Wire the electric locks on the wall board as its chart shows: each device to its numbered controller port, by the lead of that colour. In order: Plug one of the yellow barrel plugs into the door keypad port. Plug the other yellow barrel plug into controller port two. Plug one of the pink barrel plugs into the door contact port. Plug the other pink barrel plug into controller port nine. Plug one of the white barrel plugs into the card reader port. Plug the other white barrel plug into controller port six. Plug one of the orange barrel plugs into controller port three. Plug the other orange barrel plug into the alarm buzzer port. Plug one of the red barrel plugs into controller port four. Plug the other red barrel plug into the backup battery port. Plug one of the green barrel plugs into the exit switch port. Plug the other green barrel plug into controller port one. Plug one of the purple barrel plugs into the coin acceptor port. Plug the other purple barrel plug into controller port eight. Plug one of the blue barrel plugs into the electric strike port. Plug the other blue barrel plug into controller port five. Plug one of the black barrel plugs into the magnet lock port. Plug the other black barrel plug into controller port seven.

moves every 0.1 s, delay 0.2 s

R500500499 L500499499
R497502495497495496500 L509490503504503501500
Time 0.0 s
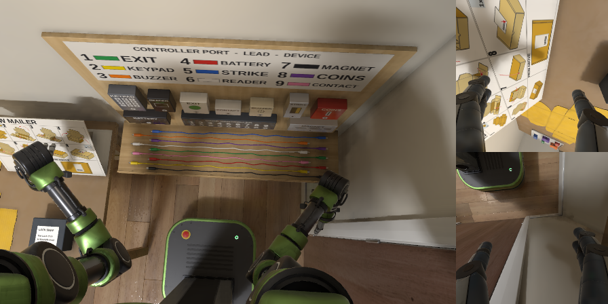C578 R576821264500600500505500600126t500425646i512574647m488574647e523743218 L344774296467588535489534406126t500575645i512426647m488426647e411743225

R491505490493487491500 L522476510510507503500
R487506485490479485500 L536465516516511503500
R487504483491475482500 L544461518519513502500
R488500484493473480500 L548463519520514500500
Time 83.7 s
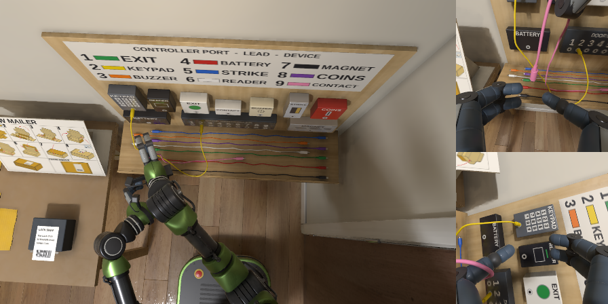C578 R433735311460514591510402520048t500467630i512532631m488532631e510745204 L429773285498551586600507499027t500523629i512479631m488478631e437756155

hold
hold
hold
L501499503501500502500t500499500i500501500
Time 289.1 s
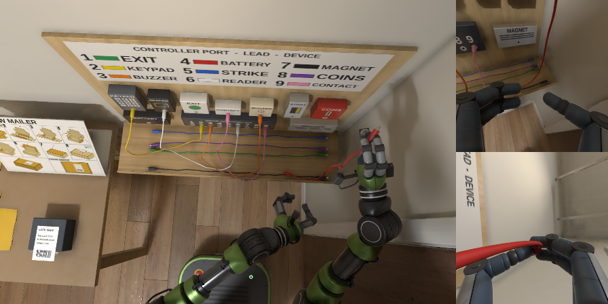C578 R567664295471422556493443418000t500493626i512505629m488512631e552754191 L550772270539553575588501453030t500524629i512477630m488477630e445756184

R498468497501500499500
R498461496501500499500
R497453496501501499500
R497445495502502500500 L499500499
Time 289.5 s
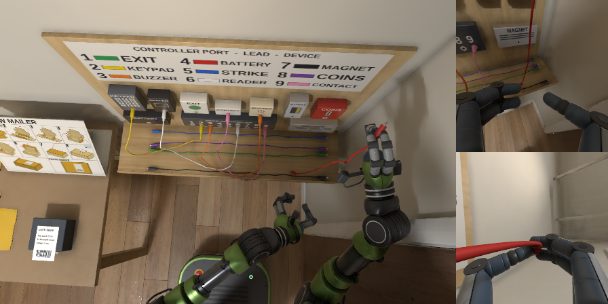C578 R567655295471422555493444417000t500493626i512505629m488512631e555752196 L550772270539553575588501453030t500524629i512477630m488477630e445756185

R497440495
R496437495502503501500
R496436495502505502500
R496435494503506504500
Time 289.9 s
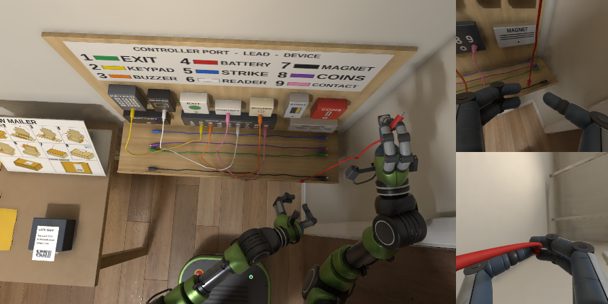C578 R567637294471421554492446417000t500493626i512505629m488512631e561747208 L550772270539553575588501453030t500524629i512477630m488477630e445756184

R497446494503505504500
R498466496
hold
hold
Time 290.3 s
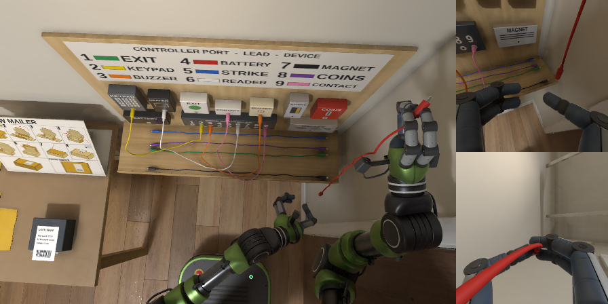C578 R566616293478418553489448415000t500493626i512505629m488512631e566735225 L550772270539553575588501453030t500524629i512477630m488477630e445756184

hold
R498499498
hold
L499499499
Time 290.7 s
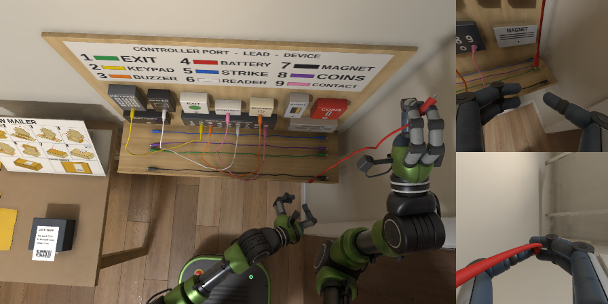C578 R566615293478418553489448415000t500493626i512505629m488512631e566734225 L551772270539553575588501453030t500524629i512477630m488477630e445756184

hold
hold
hold
hold
